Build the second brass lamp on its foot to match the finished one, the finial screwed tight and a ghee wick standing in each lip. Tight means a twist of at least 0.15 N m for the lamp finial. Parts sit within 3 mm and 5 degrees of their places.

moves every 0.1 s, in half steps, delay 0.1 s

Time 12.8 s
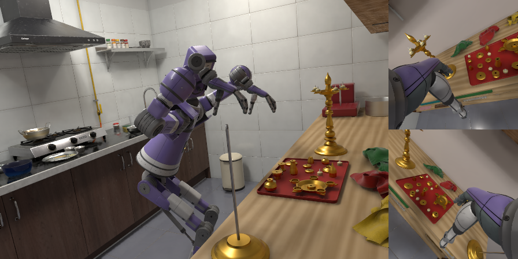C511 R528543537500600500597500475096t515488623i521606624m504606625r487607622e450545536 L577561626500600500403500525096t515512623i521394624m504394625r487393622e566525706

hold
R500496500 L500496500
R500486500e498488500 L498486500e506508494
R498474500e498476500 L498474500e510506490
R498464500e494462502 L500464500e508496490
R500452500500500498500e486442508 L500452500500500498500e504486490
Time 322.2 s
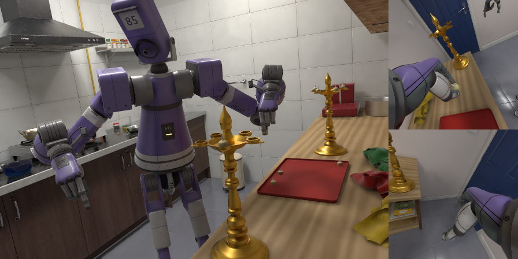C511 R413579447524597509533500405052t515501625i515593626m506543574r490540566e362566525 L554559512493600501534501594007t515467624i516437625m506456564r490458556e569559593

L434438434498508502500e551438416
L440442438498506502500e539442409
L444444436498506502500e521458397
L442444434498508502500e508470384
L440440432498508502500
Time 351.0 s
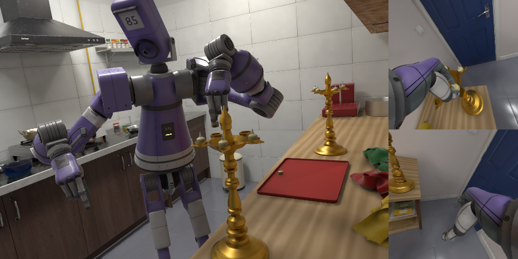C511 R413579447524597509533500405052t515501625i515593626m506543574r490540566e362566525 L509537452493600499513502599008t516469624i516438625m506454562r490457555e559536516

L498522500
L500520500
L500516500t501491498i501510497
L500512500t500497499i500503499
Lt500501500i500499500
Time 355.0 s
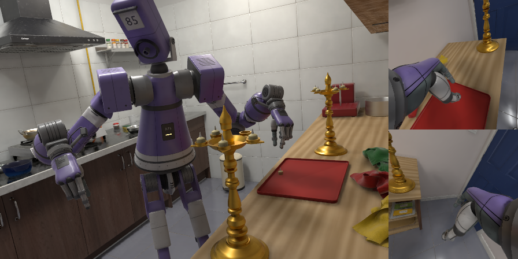C511 R413579447524597508533500405052t515501625i515593626m506543574r490540566e362566525 L574584538484598493466501594018t515476625i516430626m506457574r490460566e536572616

L531576615506456492500
L524576617506456492500e375506522
L521572613506458492500e386504509
L517566603504462494500e404502499
L513556586504468496500
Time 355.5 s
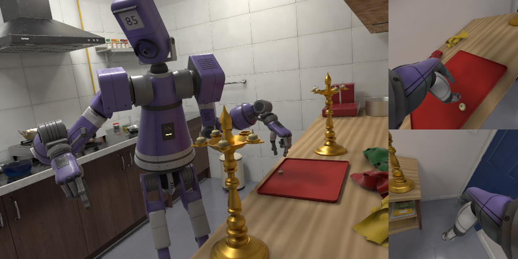C511 R413579447524597508533500405052t515501625i515593626m506543574r490540566e362566525 L581602568494600493434501575018t515476625i516430626m506457574r490460566e506573622

L508540558502476496500
L505524534502486496500
L502512514502494498500
L500506506
hold
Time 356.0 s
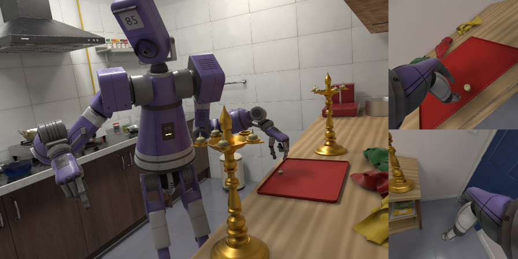C511 R413579447524597509533500405052t515501625i515593626m506543574r490540566e362566525 L583608577497600494425502567018t515476625i516430626m506457574r490460566e499573621

hold
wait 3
L498506490
L497514480500502500500
L495526470500506500500
L493534466500508500500
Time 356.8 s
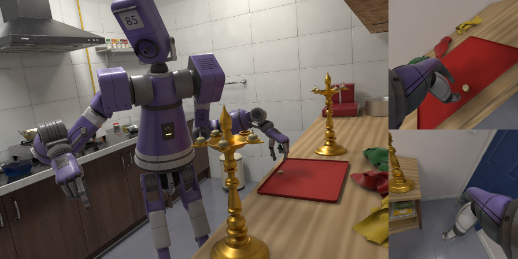C511 R413579447524597508533500405052t515501625i515593626m506543574r490540566e362566525 L582610574497600494426502567018t515476625i516430626m506457574r490460566e499575620

L495540474
L496544488t500496500i500503500
L498540496t500494500i500505500
L500530500e498500500
L500518500t500495500i500505500e500498504
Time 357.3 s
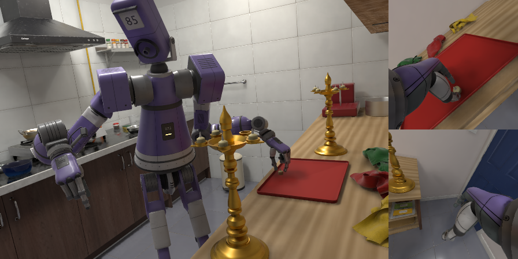C511 R413579447524597509533500405052t515501625i515593626m506543574r490540566e362566525 L581619570496600494428502569014t515473625i516432626m506457574r490460566e498577617

Lt500495500i500505500
Lt500495500i500506500
Lt500497499i500504499
Lt500492497i501509497m500500498r500500498
Lt501486495i502514495m500500497r500500497
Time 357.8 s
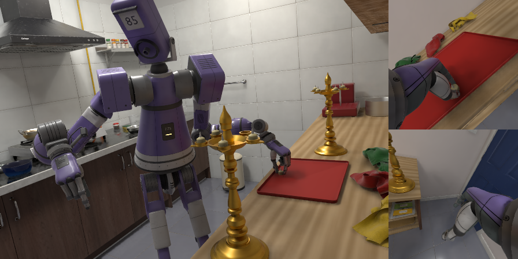C511 R413579447524597508533500405052t515501625i515593626m506543574r490540566e362566525 L581621570496600494428502570008t515469625i515437626m506457574r490460566e498576617

Lt501485495
Lt501484495i502514495m500500497r500500497
Lm500500497r500500497
Lm500500497
Lm500500497r500500497
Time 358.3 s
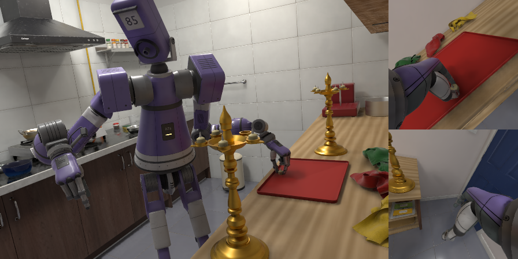C511 R413579447524597509533500405052t515501625i515593626m506543574r490540566e362566525 L581621570496600494428502569006t515468624i515438625m507456570r490460561e498576617

hold
Lm500500497r500499497
hold
Lm500500497r500499498
hold
L500498500
L500486500m500499498r500499499
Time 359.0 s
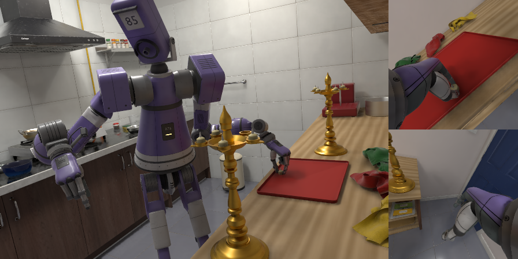C511 R413579447524597509533500405052t515501625i515593626m506543574r490540566e362566525 L581621570496600494428502569006t515468624i515438625m507456564r490459557e498576617

L500468498
L500450492500504500500
L499434478500510500500
L495428454500520500500
L494428434500528500500e573486522
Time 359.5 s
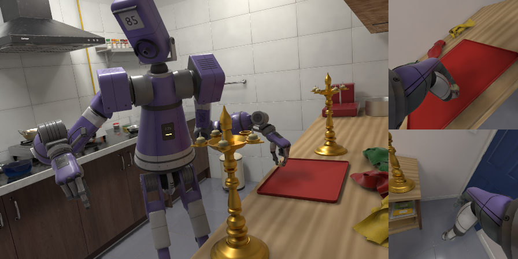C511 R413579447524597508533500405052t515501625i515593626m506543574r490540566e362566525 L581610567496600494431502573007t515468624i515438625m507455563r490458556e501575620

L494428420500534500500e595478525
L493430418500536502500e604480513
L491426416498536502500
L489430418498534502500
L485432415500534500500
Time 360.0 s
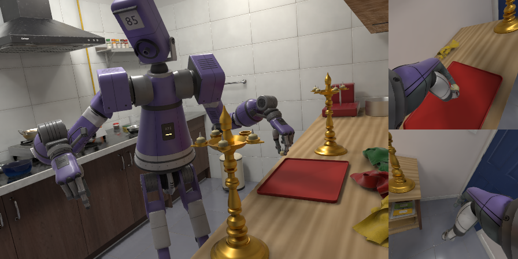C511 R413579447524597509533500405052t515501625i515593626m506543574r490540566e362566525 L578589544494600496459502591007t515468624i515438625m507455563r490458556e530570621

L483434413500534500500
L479438413500530500500
L475442411498526500500
L469444409498524500500
L465448409498522502500
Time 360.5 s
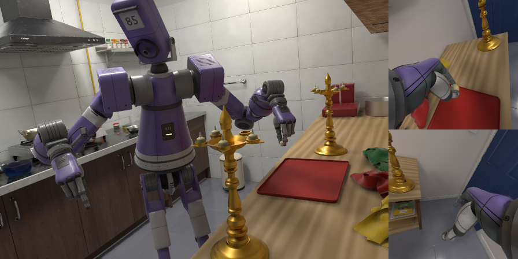C511 R413579447524597509533500405052t515501625i515593626m506543574r490540566e362566525 L572573521494600498485501599007t515468624i515438625m507455563r490458556e558563608

L461452407498520502500
L459456409498518502500e576448420
L457458409498518500500e565450412
L455458409498520500500e555448408
L457458413498520500500e541456405
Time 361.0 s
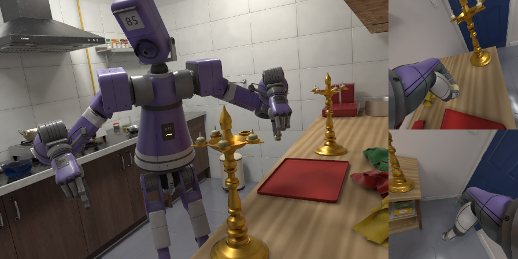C511 R413579447524597508533500405052t515501625i515593626m506543574r490540566e362566525 L560561497494600500503501600007t515468624i515438625m507455563r490458556e578548586

L459460413498518502500e523480395
L457458413496516502500
L453456411496516502500e494500378
L449454410e484494375
L449454410498502500500
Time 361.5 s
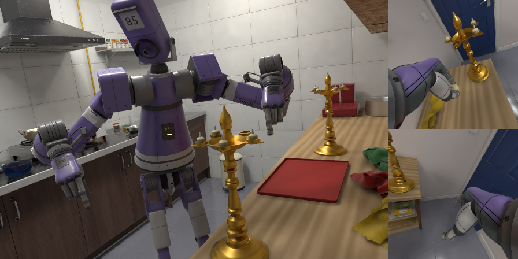C511 R413579447524597509533500405052t515501625i515593626m506543574r490540566e362566525 L550552477493600500516501599007t515468624i515438625m507455563r490458556e580545562

L449452412498498500500
L451452412
L453454417498496500500
L454458425
L464466441
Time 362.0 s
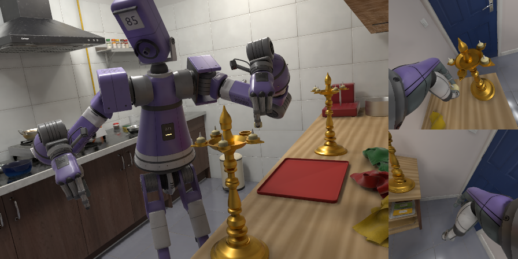C511 R413579447524597509533500405052t515501625i515593626m506543574r490540566e362566525 L537539454493600500514501599007t515468624i515438625m507455563r490458556e571540532

L475476461498498500500
L487488480
L494494490
hold
hold
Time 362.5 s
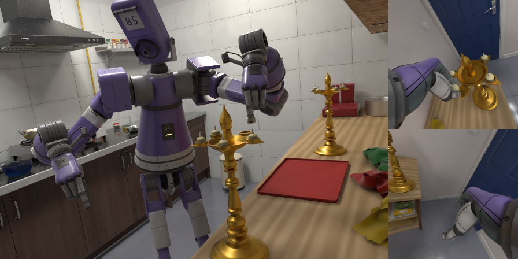C511 R413579447524597509533500405052t515501625i515593626m506543574r490540566e362566525 L532535447493600499513502599007t515468624i515438625m507455563r490458556e565535522

hold
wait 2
L488508502
L478516501
L476520501
L482522501
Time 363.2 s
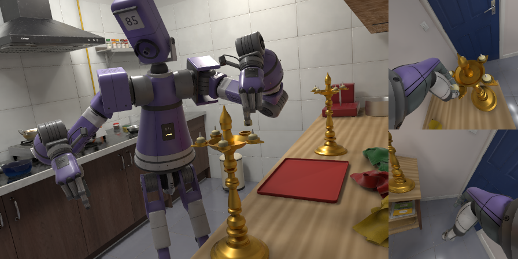C511 R413579447524597509533500405052t515501625i515593626m506543574r490540566e362566525 L529538447493600499513502599007t515468624i515438625m507455563r490458556e564537522

L490522502
L496520502t502489497i502511497r500499500
L500512500t501496499i501504499r500499500
L500506500t500501500i500499500r500501500
Lr500501500
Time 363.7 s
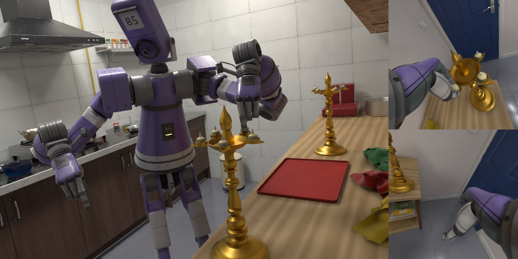C511 R413579447524597508533500405052t515501625i515593626m506543574r490540566e362566525 L528541447493600499513502599008t515469624i516437625m507455563r490457556e564540523

Lt500502500i500498500
Lt500502500i500497500
Lt500505500i500494500m500500502r500500502
Lm500501506r500501505
Lr500502507
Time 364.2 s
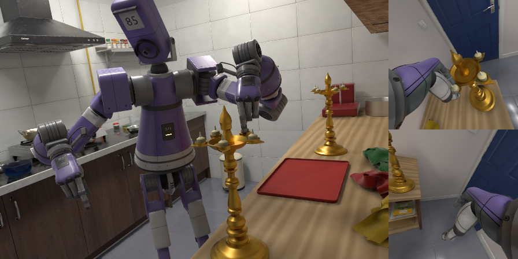C511 R413579447524597509533500405052t515501625i515593626m506543574r490540566e362566525 L528542447493600499513502599014t515473625i515433625m507456564r490458557e564540523

Lm499500506r500502506
Lm499500506r500501505
Lm500500502
Lm500500502r500500502
Lm500500502
hold
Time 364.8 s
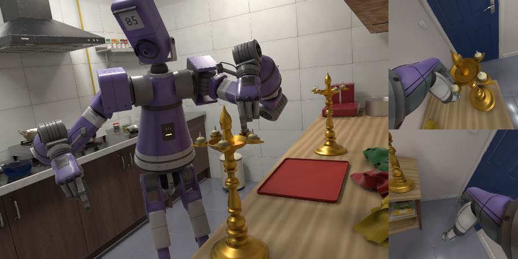C511 R413579447524597509533500405052t515501625i515593626m506543574r490540566e362566525 L528542447493600499513502599017t515476624i516430625m506457573r490460565e564540523

L500498500
L500486500
L502468500t500502500i499499500
L512448504502498502500
L526434511502496506500t500503500i499497500
L555430520502490512500t500506500i500494500
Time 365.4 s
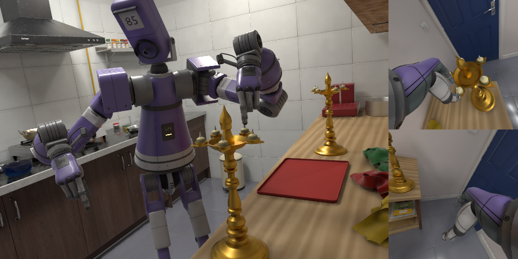C511 R413579447524597509533500405052t515501625i515593626m506543574r490540566e362566525 L529533448491600499512502599019t515477624i515429625m506457574r490460565e564536521

L581436526504484514500t500506500e535458529
L589448527504480514500e543456541
L581460524502482510500e537466539
L557478518502488506500
L538484511500492504500
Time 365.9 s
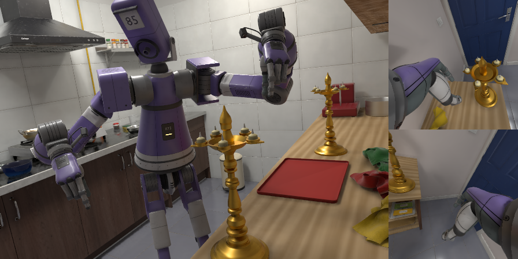C511 R413579448524597509533500405052t515501625i515593626m506543574r490540566e362566525 L548520454481598499498500600028t515483624i515424625m506457574r490460565e572526527

L520490505500496502500
L508496502
hold
hold
hold
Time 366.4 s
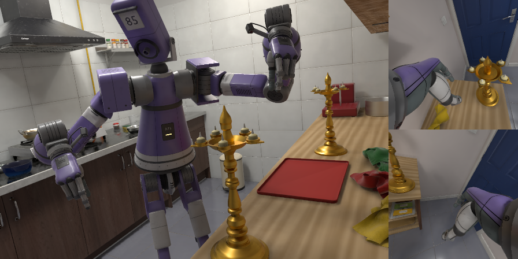C511 R413579447524597509533500405052t515501625i515593626m506543574r490540566e362566525 L552518455479598499496500600028t515483624i515423625m506457574r490460565e574525529

hold
hold
hold
hold
hold
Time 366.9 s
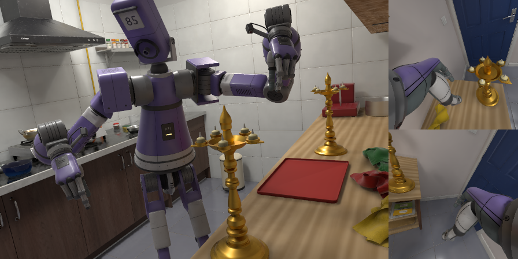C511 R413579447524597509533500405052t515501625i515593626m506543574r490540566e362566525 L552518455479598499496500600028t515483624i515423625m506457574r490460565e574525529

done
